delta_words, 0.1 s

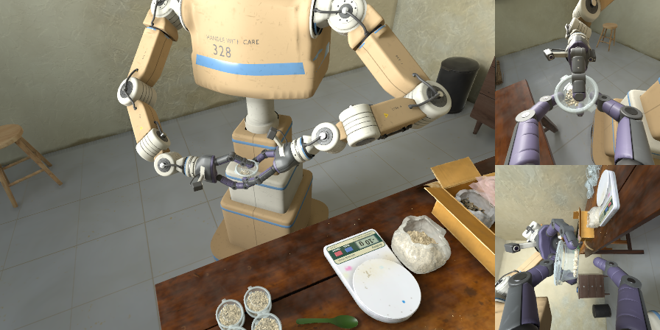R -54 569 631, 97 7 -22, -7 100 2, 51, tips 0 -35 146, 0 33 147. L -53 558 627, -84 51 17, 20 0 98, 40, tips 0 27 146, 0 -29 146. Camera 1458, -7 65 76, 99 10 0

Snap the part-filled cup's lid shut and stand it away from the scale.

R right 0 tipaway 0 close 1t500501500i500500500 L right 0 close 15t500490497i500513497
